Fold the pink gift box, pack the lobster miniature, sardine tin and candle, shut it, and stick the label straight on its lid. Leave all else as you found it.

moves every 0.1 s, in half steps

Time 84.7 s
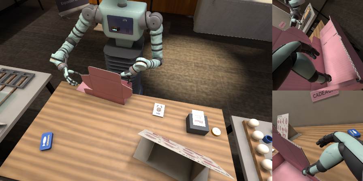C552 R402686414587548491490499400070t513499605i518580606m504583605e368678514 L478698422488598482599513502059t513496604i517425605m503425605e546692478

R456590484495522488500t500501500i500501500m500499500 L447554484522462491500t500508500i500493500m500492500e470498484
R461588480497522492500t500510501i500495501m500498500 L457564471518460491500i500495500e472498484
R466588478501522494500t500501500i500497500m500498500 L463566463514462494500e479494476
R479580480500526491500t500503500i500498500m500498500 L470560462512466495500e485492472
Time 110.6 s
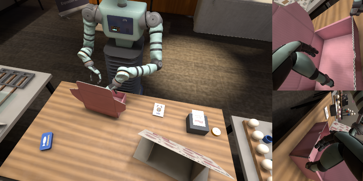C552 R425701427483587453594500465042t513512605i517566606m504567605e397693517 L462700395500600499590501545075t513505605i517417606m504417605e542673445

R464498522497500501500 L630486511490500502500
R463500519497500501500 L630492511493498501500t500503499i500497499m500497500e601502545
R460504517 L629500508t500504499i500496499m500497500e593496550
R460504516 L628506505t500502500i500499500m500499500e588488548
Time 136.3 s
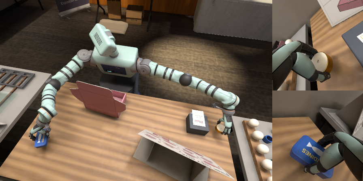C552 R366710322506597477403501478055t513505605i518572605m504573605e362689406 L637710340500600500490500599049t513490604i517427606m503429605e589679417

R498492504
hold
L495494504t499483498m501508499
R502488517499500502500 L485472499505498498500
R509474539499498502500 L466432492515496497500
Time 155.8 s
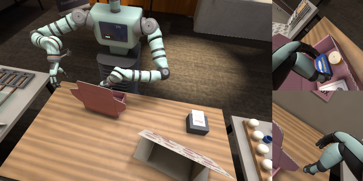C552 R396656384523597492473499404058t513505605i518575606m503577605e341635461 L452697402500600500600500496052t513492605i518428605m504426605e546660411

R498486490t500502500i500496500 L554486478498500499500t500501500i500501500m500502500
R497488492498498499500t500502500i500497500m500495500 L553484480t500499500i500502500m500503500
R499488493i500496500m500495500 L552484477t500498500i500502500m500501500
R499488493499498502500i500496500m500495500 L552484477t500492500i500505500m500502500e539484511
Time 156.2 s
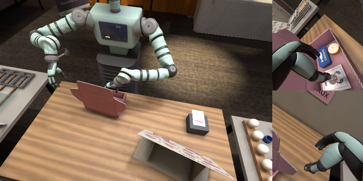C552 R395654382525597492474498403050t513508605i517570606m504570605e341634460 L463694397500600500600500496050t513491605i518429605m504428605e556655413

R499488493499498502500t500502500i500496500m500495500 L552482477t499500500i500501500m500501500
R500488491t500502500i500495500m500495500 L552480477t500494500i500504500m500504500
R500488491t500502500i500495500m500496500 L552480477t500503500i500499500m500502500
R499486488t500502500m500497500 L550482476
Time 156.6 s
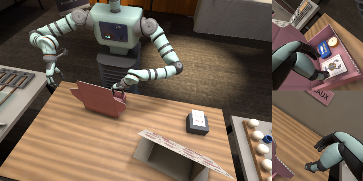C552 R395652380524597492475498403043t513509605i517566606m504565605e342633458 L473691392500600499600500496043t513487605i518433605m504431605e565651415

R499476479t500503500 L541484481
R499468472t500503500 L531488487
R498478481t500504500 L517492493
R498490495t500502500i500498500m500499500 L505496498
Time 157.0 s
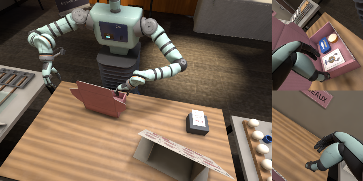C552 R394647374524597492475498403038t513513605i517563606m504563605e343631454 L481688388500600500600500496046t513490605i518431605m504431605e569647417

R499496502t500507499i500495499m500497499
Rt500502500i501500500m499500500
Ri500501500m500501500
Rt500499500
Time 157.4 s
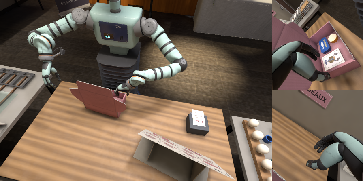C552 R394647374524597491475498403034t513516605i518562605m503563605e343631454 L481688388500600500600500496046t513490605i518431605m504431605e569647417

Ri500501500 L501498503
hold
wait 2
B492504495
B478510488
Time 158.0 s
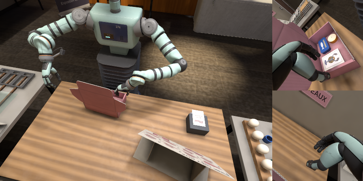C552 R394648376524597492474498403034t513516605i518562605m504563605e344631456 L481689389500600500600500495046t513490605i518431605m504431605e570647417

L504494509 B465516481
B457520476
B454522474
B458520477
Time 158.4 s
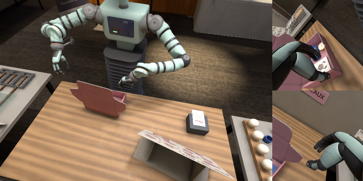C552 R400646401523597489467497406034t513516605i518562605m504563605e353630480 L487688407500600499599500488046t513490605i518431605m504431605e577647426

B468515482
L493504487503500499500 B482509490
hold
hold
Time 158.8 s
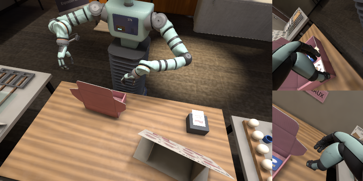C552 R402647407523597489465497406034t513516605i518562605m504563605e359631491 L489689411500600500599500485046t513490605i518431605m504431605e580647430

hold
hold
hold
hold
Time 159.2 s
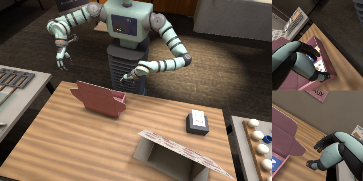C552 R401647407523597489465497406034t513516605i518562605m504563605e359631491 L489688411500600500599500485046t513490605i518431605m504431605e580647430

hold
hold
hold
hold
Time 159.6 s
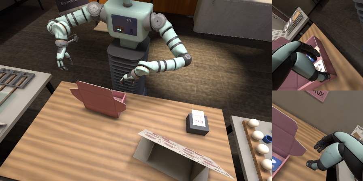C552 R401647406523597489465498406034t513516605i518562605m504563605e359631491 L489689411500600500599500485046t513490605i518431605m504431605e580647430

R526490484497498501500 L509494473485512508500
R550482468496494500500 L520492443472524515500
R560480457 L529494427470528514500
R560480454497496501500 L530494421471528512500
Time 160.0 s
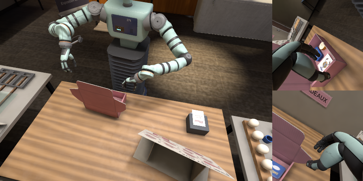C552 R411644398523597488468496405034t513516605i518562605m504563605e364631482 L492688397489598483595505468046t513490605i518431605m504431605e581648431

R559480456 L529494418474528511500
R555482459 L529492418475530510500
R555484459 L526488419476534512500
R558486458 L522488419476538512500
